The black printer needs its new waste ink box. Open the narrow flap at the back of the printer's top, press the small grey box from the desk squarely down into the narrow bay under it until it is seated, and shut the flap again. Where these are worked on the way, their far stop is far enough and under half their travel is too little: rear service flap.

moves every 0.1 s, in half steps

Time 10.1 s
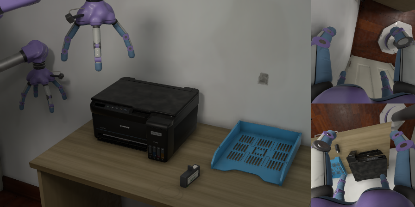C524 R451623614500600500488500599195t500390679i609500679m500609679r391500679 L358737776500600500555500416195t500610679i610500679m500390679r390500679

hold
Rt500509504i495500502m500495502r505500502
Rt500544512i477502509m500477509r523501509
Rt500583508i450504512m499450512r550502512
Rt500607487i440505509m499440509r560503509
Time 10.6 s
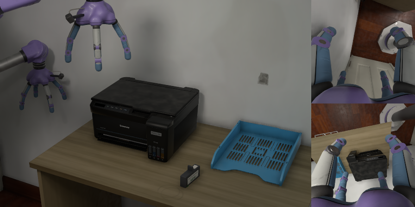C524 R451623614500600500488500599133t500435691i588502687m500588687r412501687 L358737776500600500555500416195t500610679i610500679m500390679r390500679

Rt500590472i445503502m499445502r555503502
Rt500551475i468502499m500468499r532502499
Ri491501500m500492500r508501500
Rt500506495i499500499m500499499r501500499
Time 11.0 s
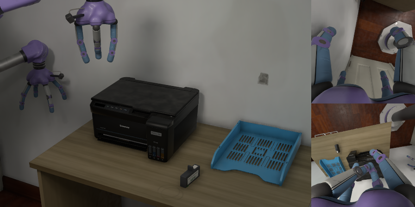C524 R451623614500600500488500599000t500523664i538505691m499538691r462504691 L358737776500600500555500416195t500610679i610500679m500390679r390500679

Rt500495503i494498490m500493490r506498490
Rt500484511i490496469m501485468r510497469
Rt500479514i498495449m501496450r502497449
Rt500484510i506497455m501504456r494498455
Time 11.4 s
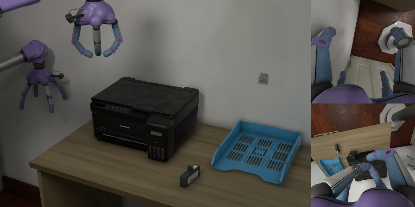C524 R451623614500600500488500599000t500514670i525501659m500530665r475501659 L358737776500600500555500416195t500610679i610500679m500390679r390500679

Rm500500469r495499475
Rt500494503i505500495m500506493r495500495
Ri503500497m500504496r497500497
hold
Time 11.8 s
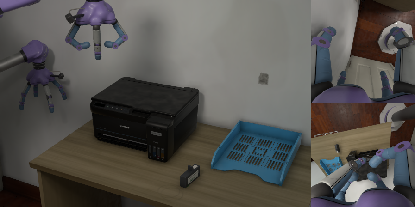C524 R451623614500600500488500599012t500501678i533500635m500533635r467500635 L358737776500600500555500416195t500610679i610500679m500390679r390500679

R515502506506494497500m500502497
R536508518515486492500
R562512529526476485500
R581514538534468478500
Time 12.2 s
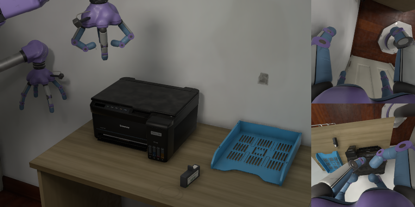C524 R458625617505599510478491597015t500500679i535500632m500534632r466500632 L358737776500600500555500416195t500610679i610500679m500390679r390500679

R590516545537464475500
R590516547537464473500
R586514546535468472500
R580512543533472470500
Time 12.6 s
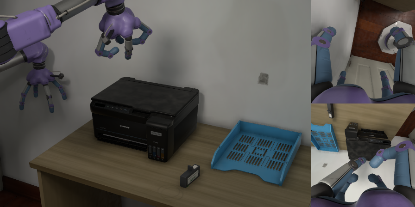C524 R477628627516591538451474583015t500500679i535500632m500535632r466500632 L358737776500600500555500416195t500610679i610500679m500390679r390500679

R573510539531474470500
R575514537532474466500
R581516540534472462500
R582520542535474459500
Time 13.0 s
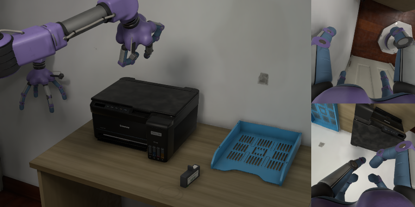C524 R492630636525575561430471565015t500500679i535500632m500535632r466500632 L358737776500600500555500416195t500610679i610500679m500390679r390500679

R578524545535476457500
R571528538535480453500
R567532536534482451500
R564538530532488450500
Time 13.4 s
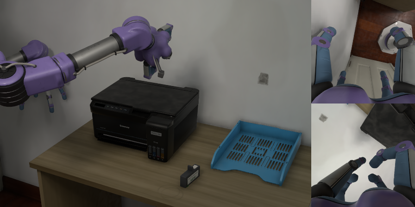C524 R507635645532549581413482545015t500500679i535500632m500535632r466500632 L358737776500600500555500416195t500610679i610500679m500390679r390500679

R558542527530492450500
R551548518528498448500
R546552511528504448500
R536550500524512453500
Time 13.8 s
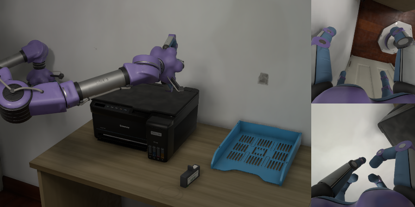C524 R517642649540522589409504540015t500500679i535500632m500535632r466500632 L358737776500600500555500416195t500610679i610500679m500390679r390500679

R527546493521516457500
R523542487517520460500
R518538480516524464500
R513532474514528466500
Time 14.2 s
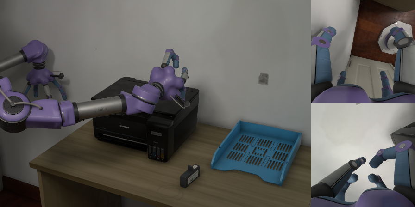C524 R524651646554492584420526554015t500500679i535500632m500535632r466500632 L358737776500600500555500416195t500610679i610500679m500390679r390500679

R507522475510532469500
R504508479509534475500
R500498486508534479500
R496490519501530490500
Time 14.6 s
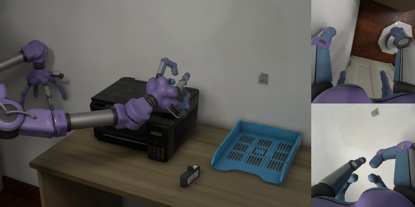C524 R525653641569476569440535572015t500500679i535500632m500535632r466500632 L358737776500600500555500416195t500610679i610500679m500390679r390500679

R493476557494526501500
R492464580491524507500
R498466579487522510500
R511474571480522517500
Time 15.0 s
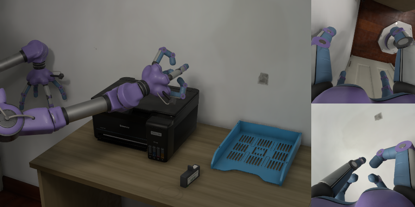C524 R525649653579480558452538579015t500500679i535500632m500535632r466500632 L358737776500600500555500416195t500610679i610500679m500390679r390500679

R522480562474524521500
R530486549471526524500
R538498532469528526500
R543512519465528530500
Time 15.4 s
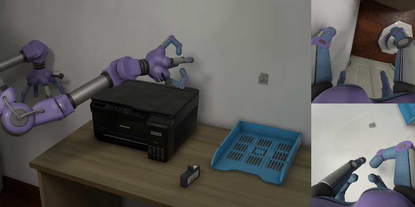C524 R531646665590506542460548578015t500500679i535500632m500535632r466500632 L358737776500600500555500416195t500610679i610500679m500390679r390500679

R540526513462526535500
R534536516458518539500
R523546523457508542500
R512550533457498542500
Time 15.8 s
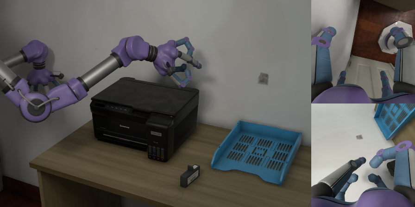C524 R538653667590535526458557570015t500500679i535500632m500535632r466500632 L358737776500600500555500416195t500610679i610500679m500390679r390500679

R501550540459488541500
R492546547462478539500
R482544553466472538500
R475540555468466536500
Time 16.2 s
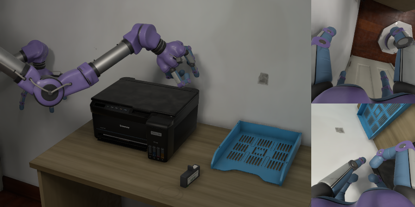C524 R536665677571567521431558543015t500500679i535500632m500535632r466500632 L358737776500600500555500416195t500610679i610500679m500390679r390500679

R469534558472460534500
R465530559478456531500
R463526557481452528500
R459520557485450528500
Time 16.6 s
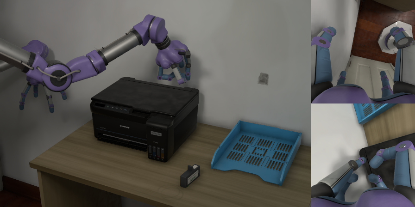C524 R529672688550583525413548513015t500500679i535500632m500535632r466500632 L358737776500600500555500416195t500610679i610500679m500390679r390500679

R455514558489448526500
R452508556494448521500
R454506550498452518500
R462502539500458516500
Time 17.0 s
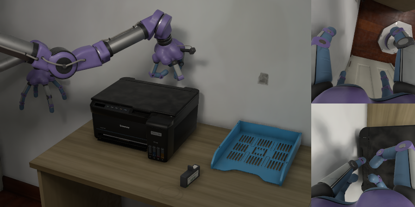C524 R517675702522592533409532472015t500500679i535500632m500535632r466500632 L358737776500600500555500416195t500610679i610500679m500390679r390500679

R471500530501468512500
R480500519501480508500
R489502509500490504500
R498500502
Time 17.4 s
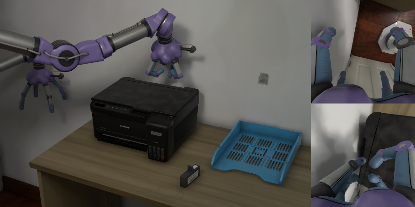C524 R512675707510593536414526457015t500500679i535500632m500535632r466500632 L358737776500600500555500416195t500610679i610500679m500390679r390500679

hold
hold
R498512514
R495524529
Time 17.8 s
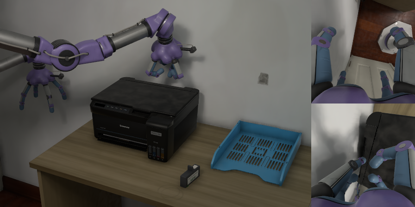C524 R512676707510592537414526457015t500500679i535500632m500535632r466500632 L358737776500600500555500416195t500610679i610500679m500390679r390500679

R497534539
R498536536
R499536528
R500536516
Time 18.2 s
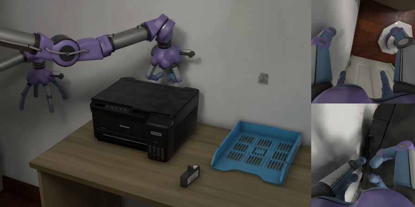C524 R512683714510593537414526457015t500500679i535500632m500535632r466500632 L358737776500600500555500416195t500610679i610500679m500390679r390500679

R501532506
R500526502
R500516500
hold
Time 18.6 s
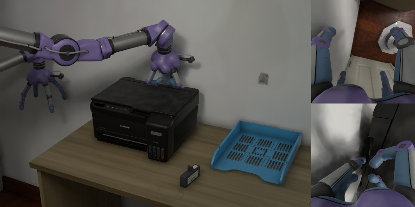C524 R512689715510593537414526457015t500500679i535500632m500535632r466500632 L358737776500600500555500416195t500610679i610500679m500390679r390500679

hold
hold
R500502500
R500504500
R500508500
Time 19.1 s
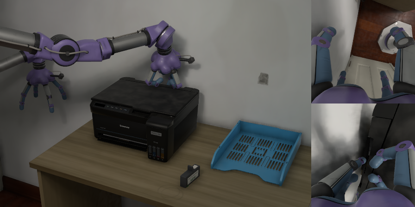C524 R512689715510593537414526457015t500500679i535500632m500535632r466500632 L358737776500600500555500416195t500610679i610500679m500390679r390500679

R500510500
R500510500
R500508502
R500508502
